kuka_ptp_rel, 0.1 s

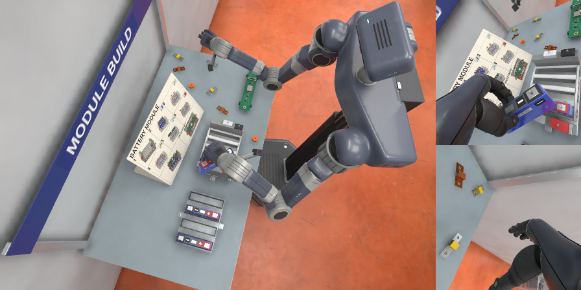R joints 17 29 -8 88 -39 -86 -3, 506 -444 155, -30 -57 -77, 88 -47 0, 96, tips 15 -13 123, 21 106 124, 4 106 125, -13 107 122, -28 104 102. L joints 40 47 -37 105 61 -104 -30, 471 182 249, 7 4 -100, -51 86 0, 21, tips 16 -29 124, 23 -65 125, 7 -65 126, -10 -42 56, -22 -41 51. Torso joints 672. Base. Camera 510 481 1244, -4 -33 -94, -100 -3 5

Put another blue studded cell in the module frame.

L: PTP_REL {A1 -0.10, A2 1.59, A3 -2.75, A4 -1.43, A5 4.00, A6 0.95, A7 -3.69}
L: GRIP(6.3)
